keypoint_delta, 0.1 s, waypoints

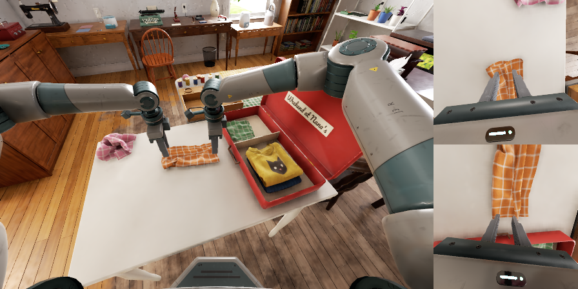R -10 528 456, 0 100 2, -9 -2 100, 34. L -215 528 440, 0 100 2, -19 -2 98, 37. Base. Head 0 48. Camera 586, 0 75 67, 100 0 0

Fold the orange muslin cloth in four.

R506502469504500500497500499 L508503458493499502508499497 B501500499 E499500
